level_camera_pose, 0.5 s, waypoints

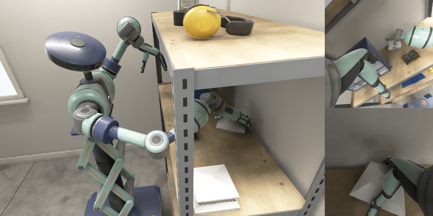R 309 606 826, 16 92 37, 92 0 -39, 96, tips 15 -36 106, 21 130 107, 4 130 108, -13 130 104. L -68 339 943, 0 100 0, -100 0 -9, 96, tips 15 12 123, 21 -106 124, 4 -106 125, -13 -107 122. Camera 1721, -4 51 86, 100 8 0
R577652457516592537592500461096t500500500i500500500m500500500r500500500 L483585486500600500400500491096t500500500i500500500m500500500r500500500

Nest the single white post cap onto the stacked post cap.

R577653457
